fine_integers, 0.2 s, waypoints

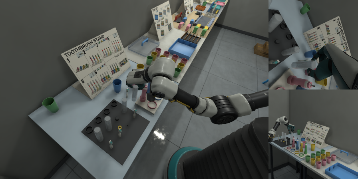R 643 -287 174, -8 -33 -94, 98 -22 -1, 14, tips 15 25 124, 15 64 125, 7 45 62, -10 43 55, -22 42 51. Base. Camera 659 130 643, -2 -65 -76, -100 -6 8
64267,-28740,17406,22606,18175,-4037,1438,1527,2534,12404,1503,6436,12528,685,4509,6247,-1033,4311,5550,-2210,4231,5064,0,0,0

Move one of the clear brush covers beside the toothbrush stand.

64257,-29295,12782,23350,17377,-4133,32,1613,3653,12151,1686,5346,12231,684,4512,6240,-1008,4254,5566,-2169,4229,5053,-4,4,-2
